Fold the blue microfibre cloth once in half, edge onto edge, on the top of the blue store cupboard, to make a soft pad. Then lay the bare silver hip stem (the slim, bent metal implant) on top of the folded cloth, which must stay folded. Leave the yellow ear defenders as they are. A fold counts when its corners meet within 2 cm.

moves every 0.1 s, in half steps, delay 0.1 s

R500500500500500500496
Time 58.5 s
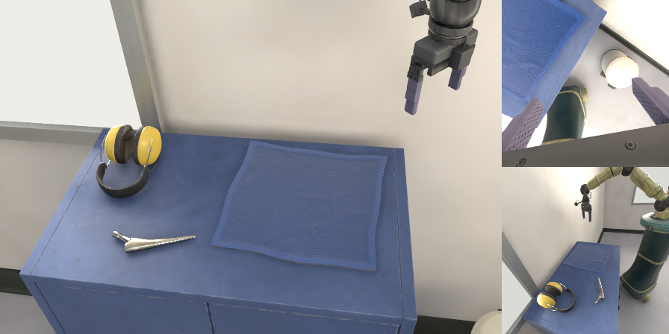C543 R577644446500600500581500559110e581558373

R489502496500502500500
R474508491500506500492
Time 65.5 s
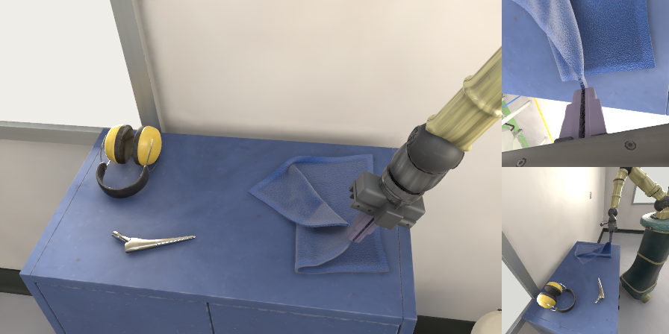C543 R536678394457590504590543491003e593557371

hold
hold
R516508497
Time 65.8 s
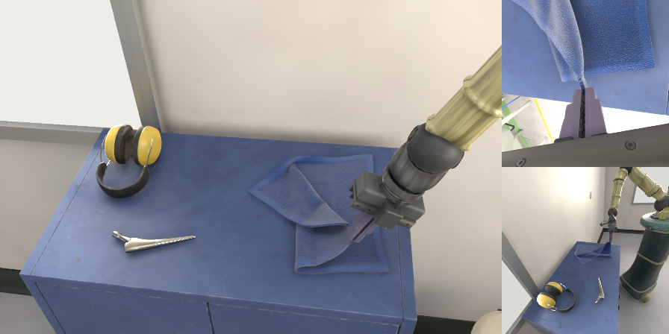C543 R536678394457590504590543491003e593557371

R531518493500498502500
R541530491501496504500
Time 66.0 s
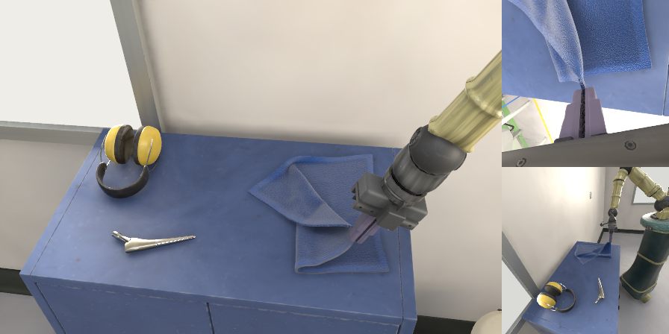C543 R539680393457590504590543492003e597558372

R545538490501496504500
R541546491501496504500
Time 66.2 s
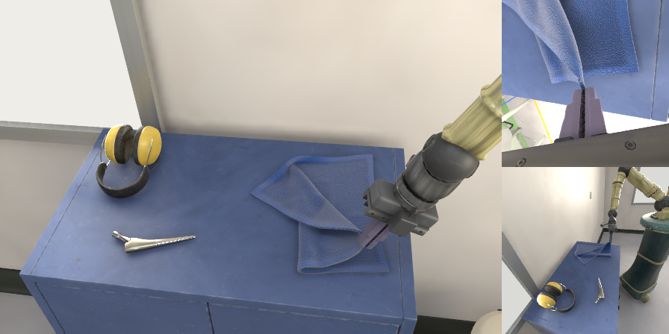C543 R544684392455589503589545493003e604563374

R533548491501498504500
R525544493501498504500
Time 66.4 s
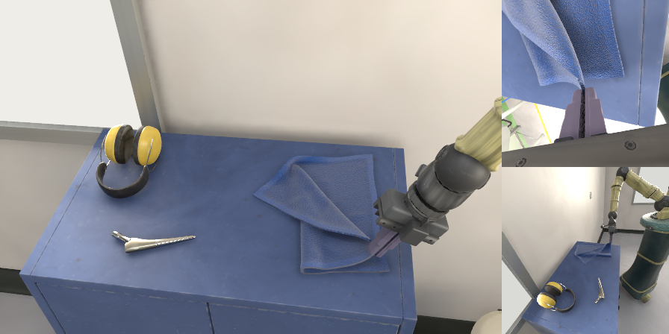C543 R548690391454589503589546494003e610569376

R517536494
R510530498
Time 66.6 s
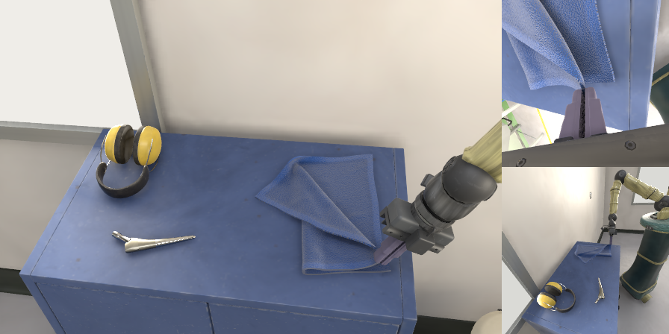C543 R550694391453588503588547495003e613573377

R506526499
R503516497
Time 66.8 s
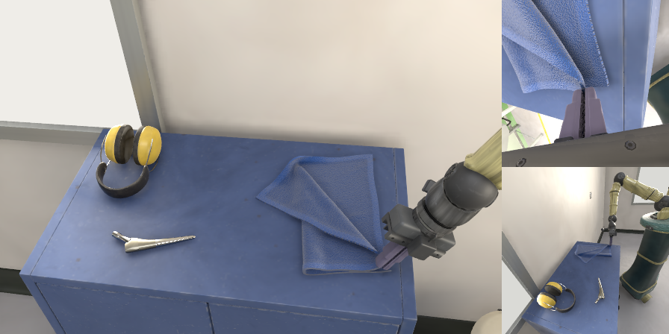C543 R550697391453588503588547495003e614576379

hold
hold
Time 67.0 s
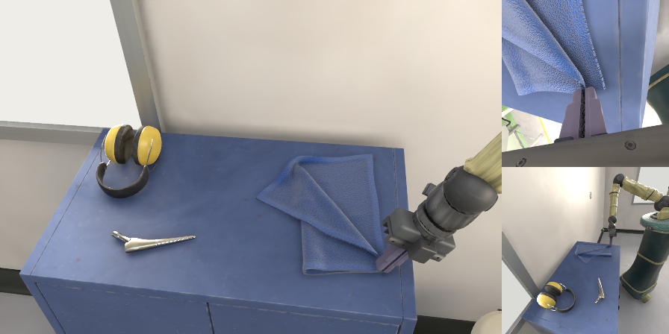C543 R551697391453588503588547495003e615577379

R500500500
R500500500500500500515
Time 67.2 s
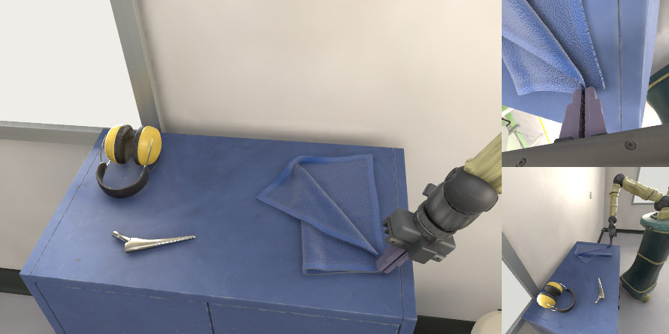C543 R550697391453588503588547495003e615577379

hold
hold
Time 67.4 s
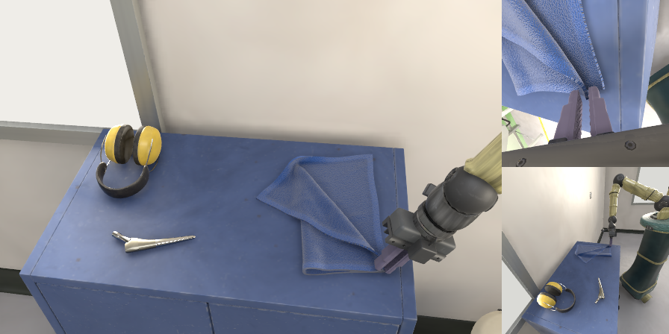C543 R551698391453588503588547495018e615577379

hold
R502496500
R508480500
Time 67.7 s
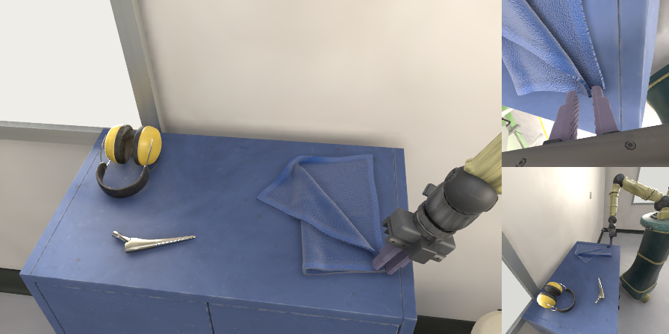C543 R550697390453588503588547495018e615577379

R511464504500498498500
R499452513503486493500
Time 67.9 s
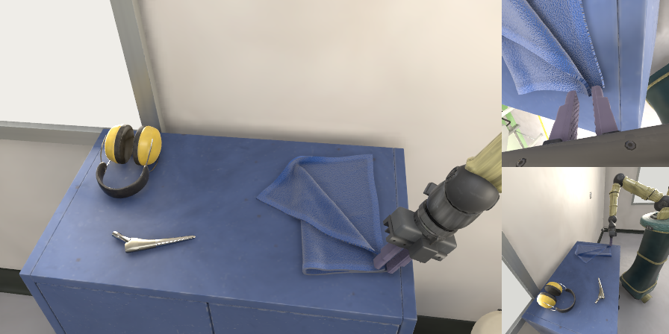C543 R552695391453588503588547495018e614572377

R480448521505476487500
R465450530507470484500
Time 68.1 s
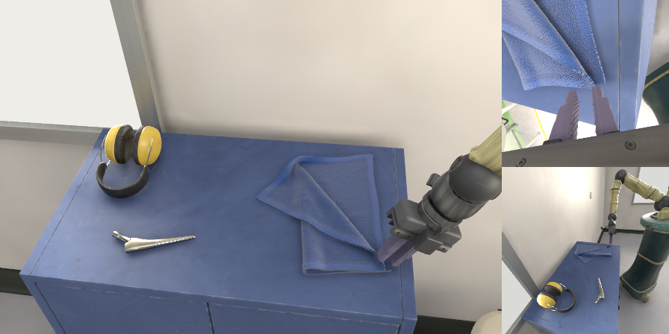C543 R551689392456590501590544501018e605565375

R457456536506470482500
R448468544506470482500
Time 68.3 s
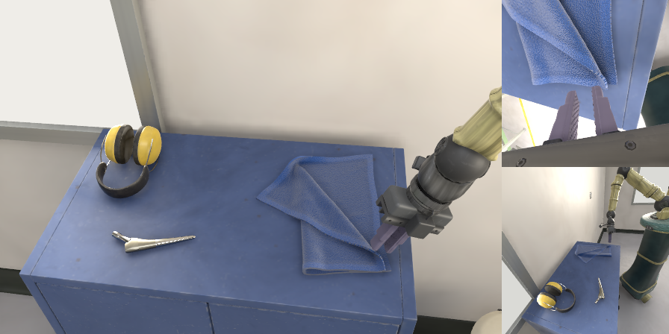C543 R547684396461592499591538513018e593559373

R438482552509470484503
R429496560509470484500
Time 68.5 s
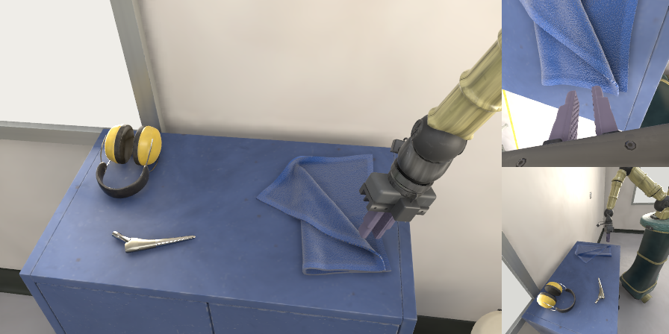C543 R541681401468595497592532524018e581557372

R425502563507470484500
R424504565507472484500
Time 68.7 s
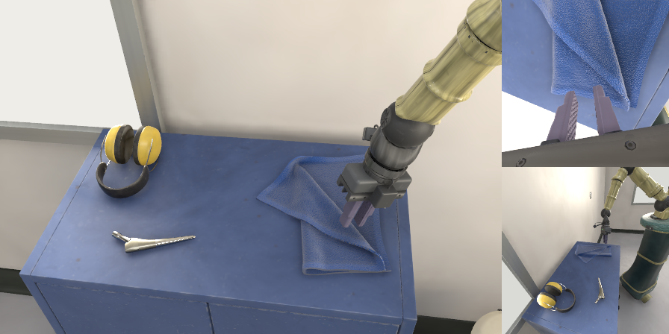C543 R533681407473596497590526535021e569560373

R424506565509472484503
R424506565509470484500
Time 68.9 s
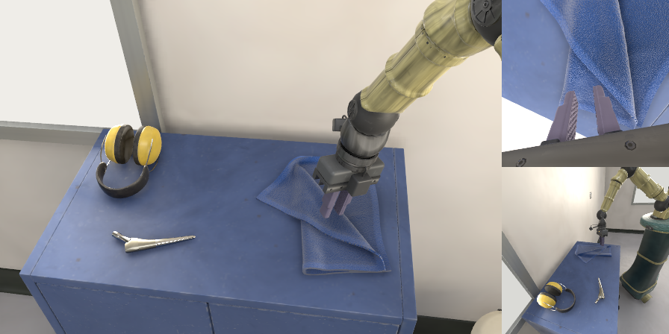C543 R524681414479598497587520545024e559565373

R424504565507470484500
R424506565507470484500
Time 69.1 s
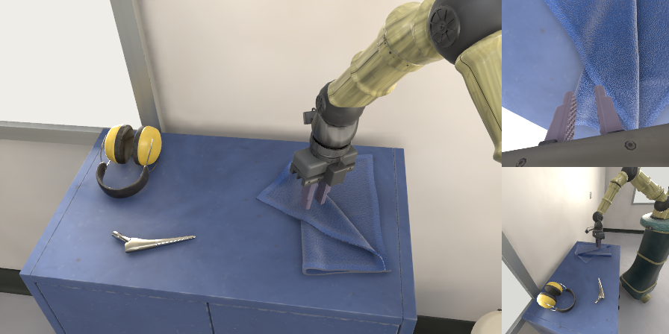C543 R516682421486599497582513556024e551571374

R426510565509472484500
R431516560509472484500
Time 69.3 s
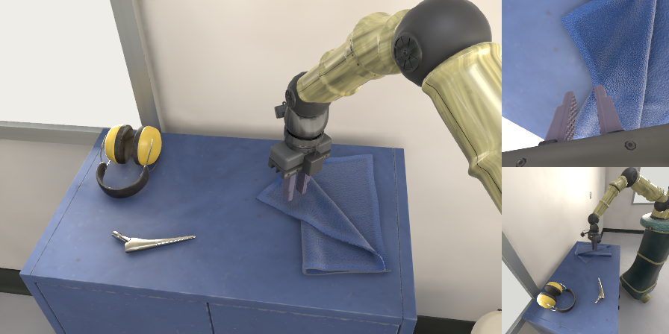C543 R508683428492600498576507564024e543579375

R438520552509472484503
R453520541508476488500
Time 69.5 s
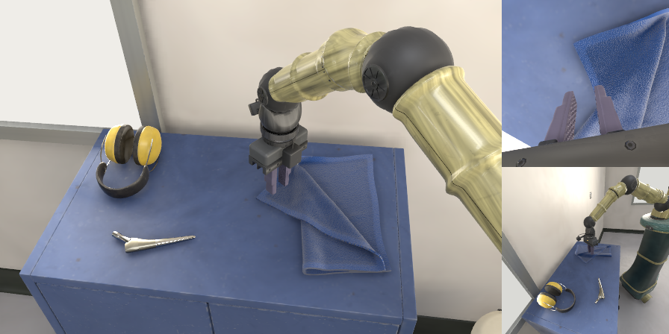C543 R500685433498600501569501572024e537590376

R467516527507484492500
R485508515503492497500
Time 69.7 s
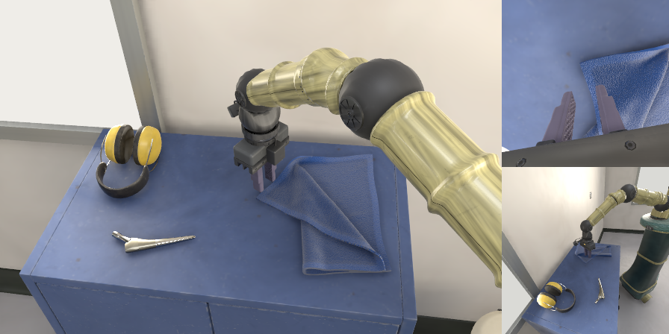C543 R496687437502600503563496578027e533597376

hold
hold
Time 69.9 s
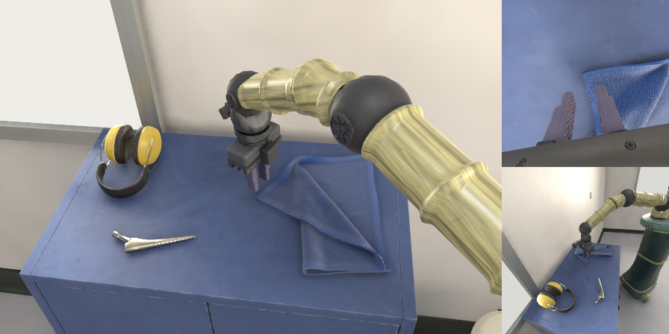C543 R494688438503600504561495579027e533598376

hold
hold
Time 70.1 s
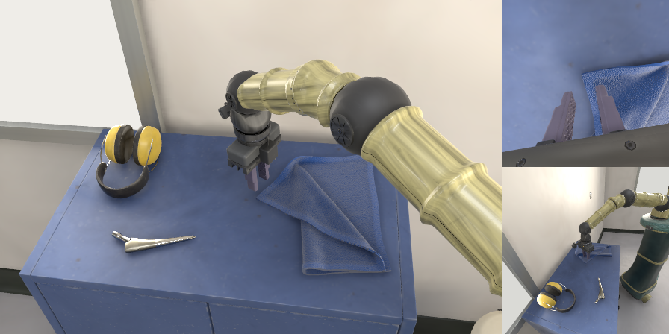C543 R494688438503600504561495579027e533598376

hold
R500518502500498500500
R500536502
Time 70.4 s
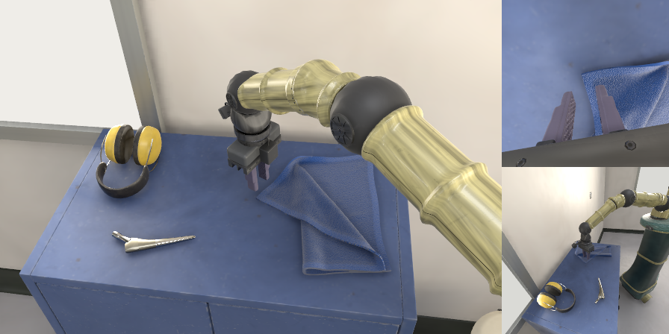C543 R494688439503600504561495579027e533599377

R500550502500496500500
R500548502
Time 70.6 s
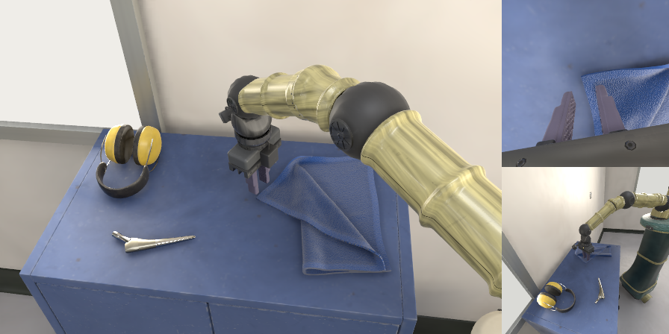C543 R494693439503600504560495580027e533603377

R500538500500498500500
R500526500
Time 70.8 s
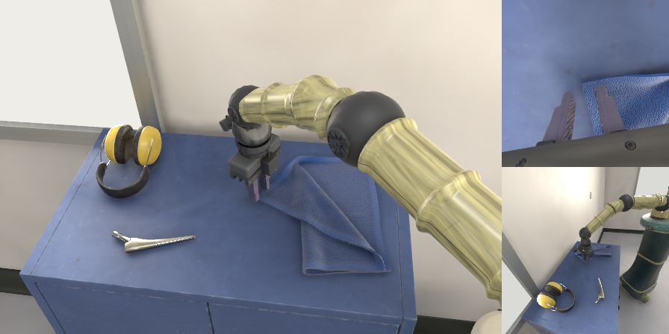C543 R495698439503600504559495580027e532607378

R500518500
R500516500
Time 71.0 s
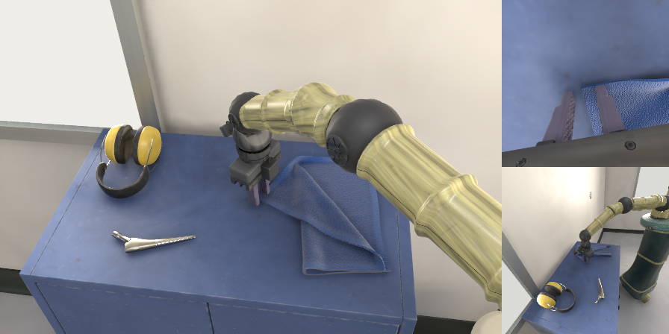C543 R494701439503600504559495581027e532609378

R500508500
R500506500500500500491
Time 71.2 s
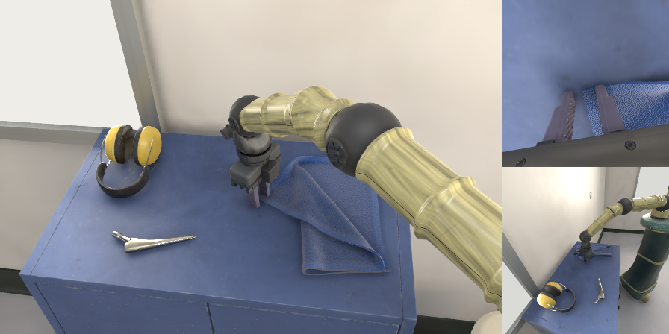C543 R494701439503600504559495580027e532610378

R502508502
R505508503500500500489
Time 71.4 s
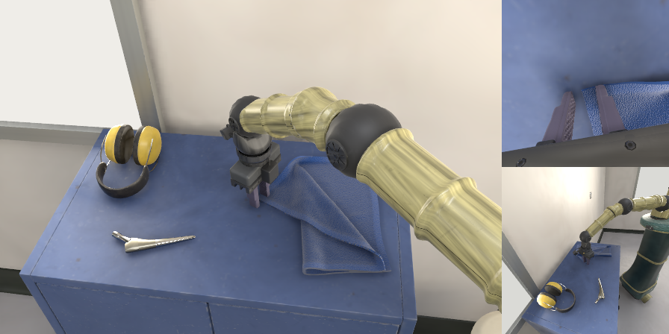C543 R494701439503600505559494580018e532610378

R508508507
R508508507498500500495
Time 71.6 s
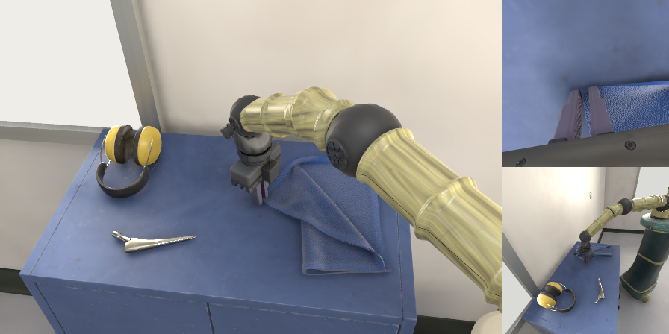C543 R495701440503600505559494581010e532610378

R505508505498500500495
hold
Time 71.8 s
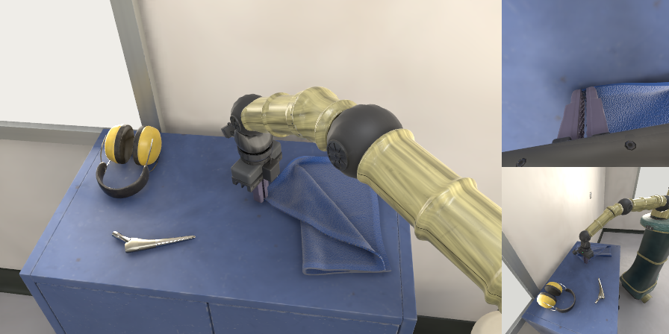C543 R495701440503600504559495581005e533610378

hold
hold
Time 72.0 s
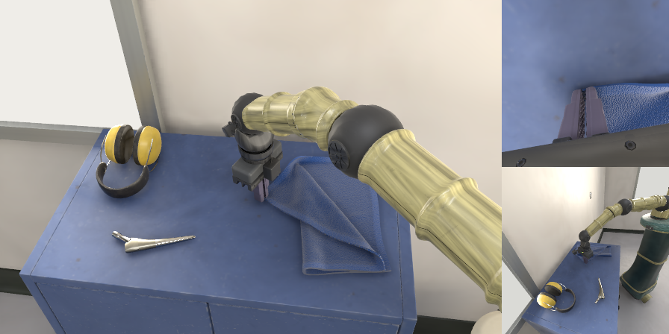C543 R495701441503600504559495581005e533611378

R502510502500500498490
hold
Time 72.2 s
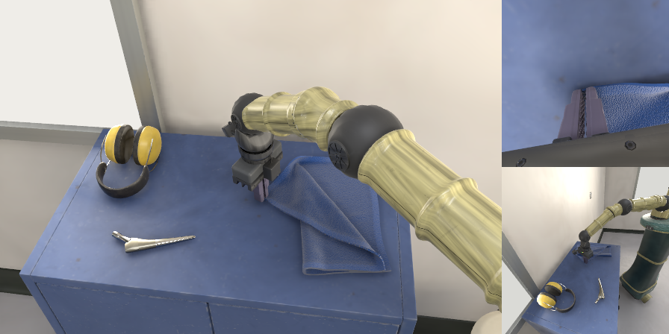C543 R495701441503600504559495581005e533611378

R502510500
R502510498498500500500
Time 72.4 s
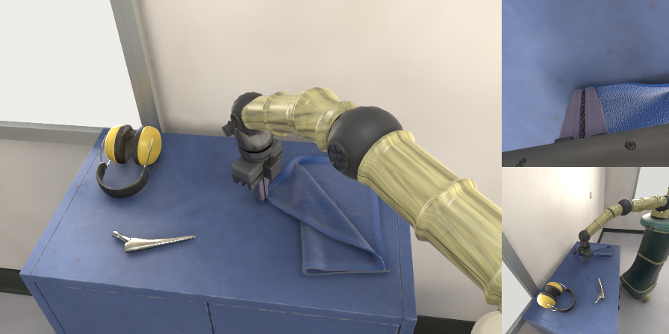C543 R495701441503600505559494581003e533611378

R503494497497508505500
R506472499496516509500
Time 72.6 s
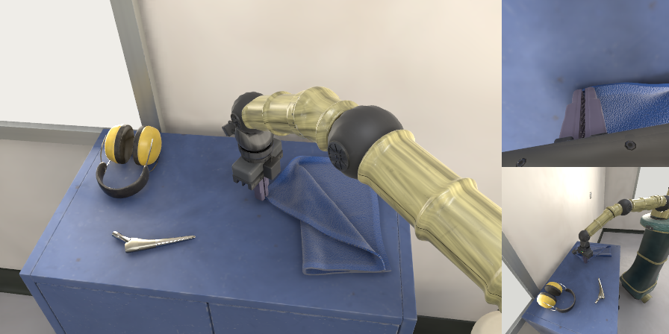C543 R496700441502600504561496579003e533610379

R516448507495522513500
R528428515495526515500
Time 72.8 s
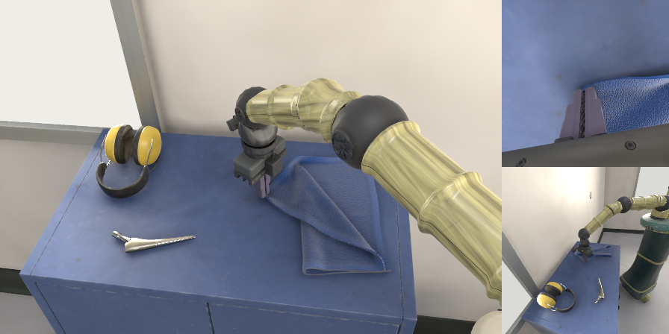C543 R497695441498600502567500574003e536604380

R540426522495530515500
R551432526493530516500
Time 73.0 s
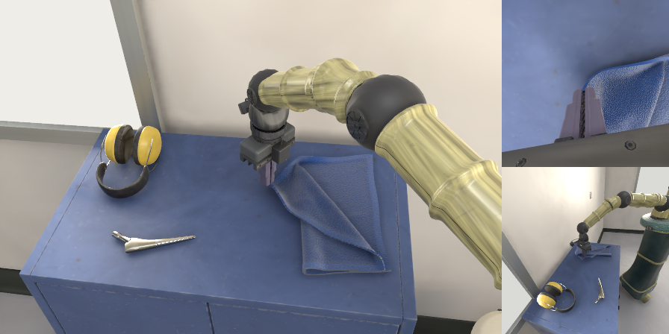C543 R501687444492600501574505567003e541597381

R560440532493530516500
R569446534494530518500
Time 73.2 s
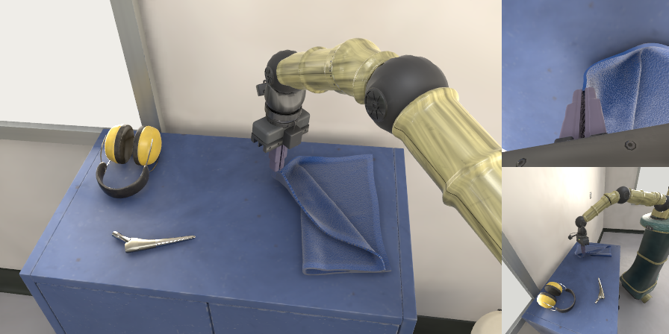C543 R507681447486599499581511558003e548593383

R577456537494530518500
R581466536493530516500
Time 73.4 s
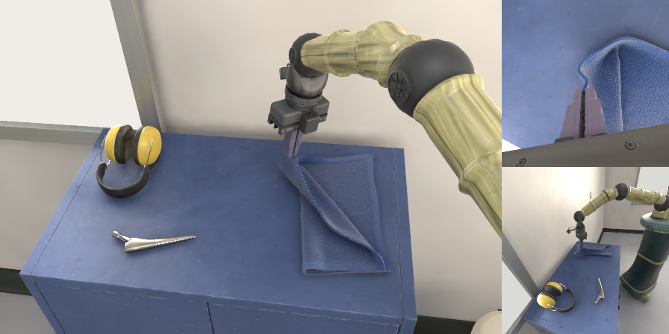C543 R515676451480598499586518548003e555589384

R586478537495530515500
R585490535495530515500
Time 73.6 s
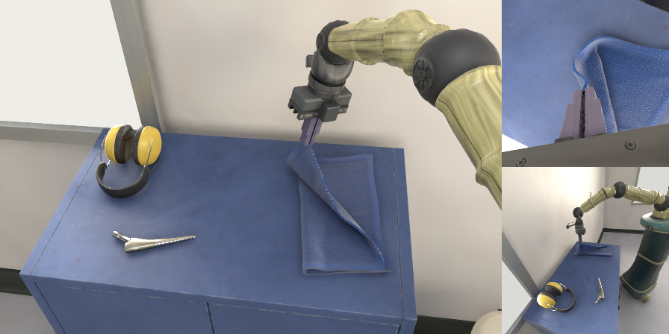C543 R524673455474597500589524538003e563588386

R585502533494530518500
R583512533494530518500
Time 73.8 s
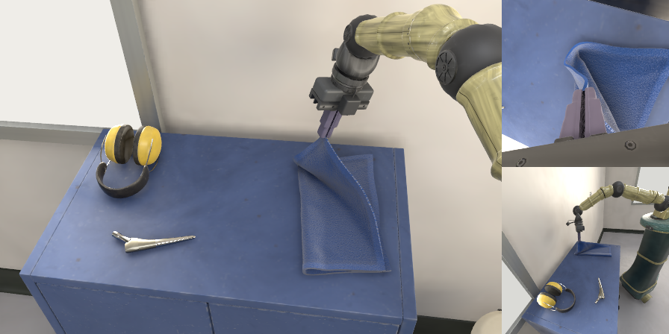C543 R533673459468595500591531527003e571589388

R578524530495530515500
R567532525495528513500
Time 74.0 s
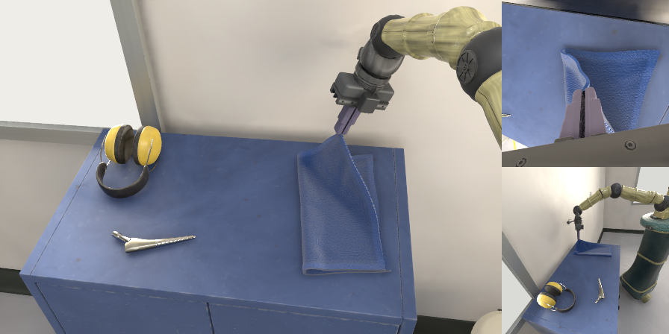C543 R542675463463593502592536516003e577592390

R551530518497524513500
R534524513498516509500
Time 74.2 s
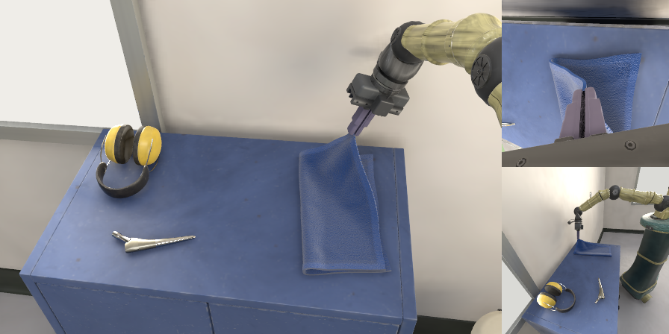C543 R548679465458591504591541507003e583595391

R517514504499508504500
R504504501
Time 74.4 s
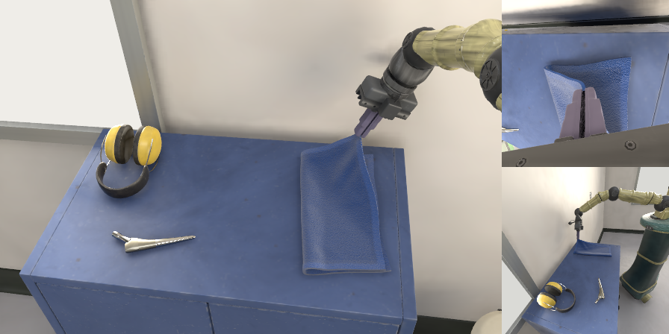C543 R550681466457590505590543504003e584597391

hold
hold
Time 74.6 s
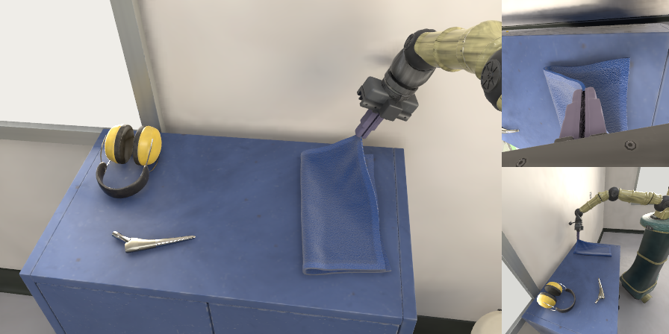C543 R550680466457590505590543504003e584597391

hold
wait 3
R513512503498504502500
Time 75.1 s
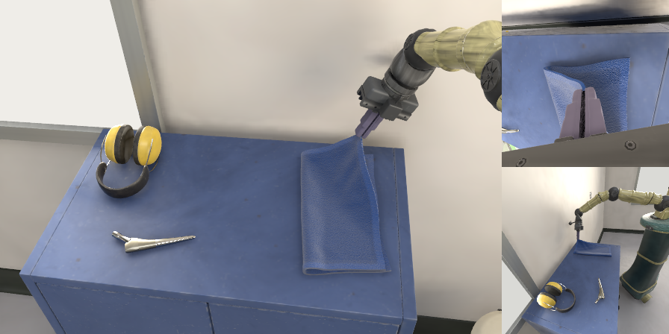C543 R550681466457590505590543504003e584597391

R526528507498508502500
R533544511497510505500
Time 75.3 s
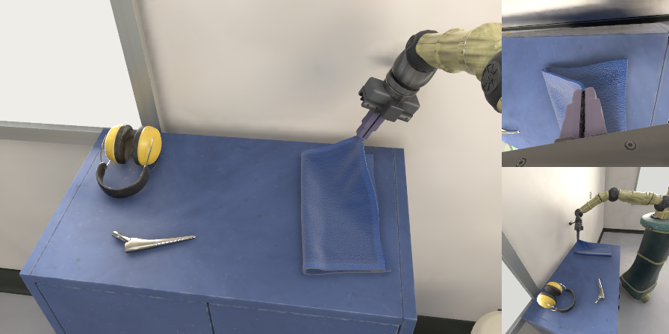C543 R553683467456590506590544501003e586600392

R529550512497512507500
R521550510499510504500
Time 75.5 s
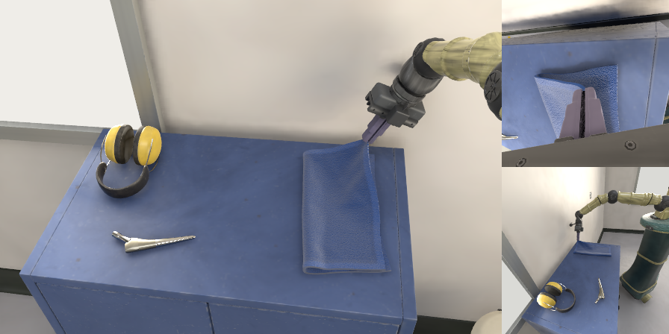C543 R556689468454589506589546497003e588605392

R512540508
R507534503500502500500
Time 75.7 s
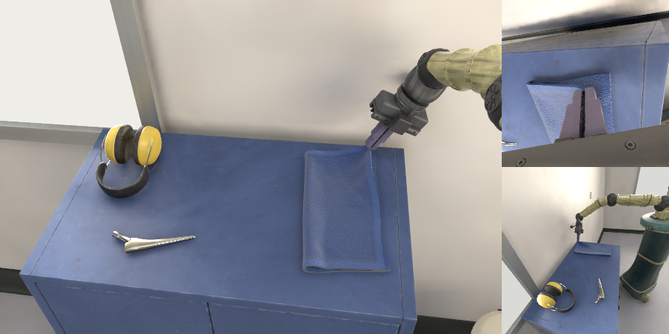C543 R557693469454588507588546495003e589610393

R503528503
R502518502
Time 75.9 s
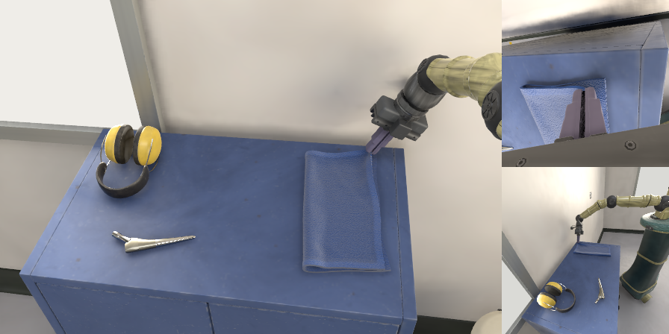C543 R558697469454588507588546494003e589613393

hold
hold
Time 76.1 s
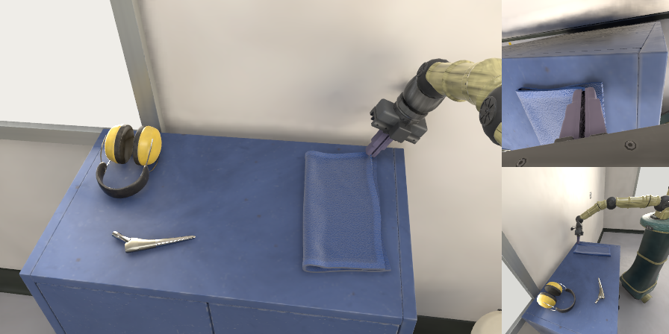C543 R558698469454589507588546495003e589614393

hold
R500500500500500500516
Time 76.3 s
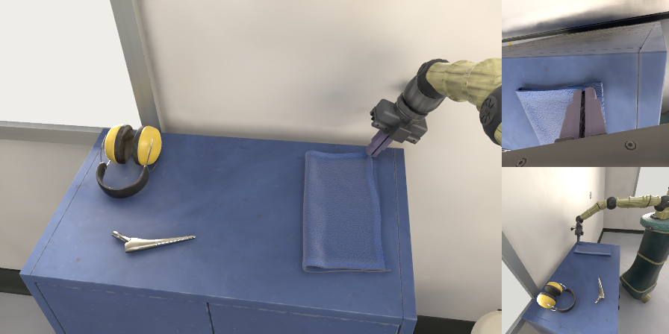C543 R558697469454589508588546495003e589614393

hold
hold
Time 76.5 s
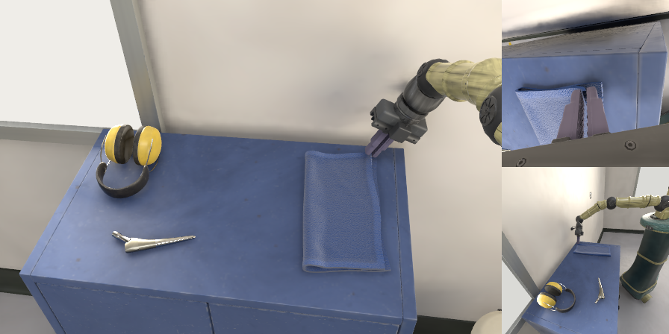C543 R558698469454589508588546495019e589614393

hold
R500496500
R505480497
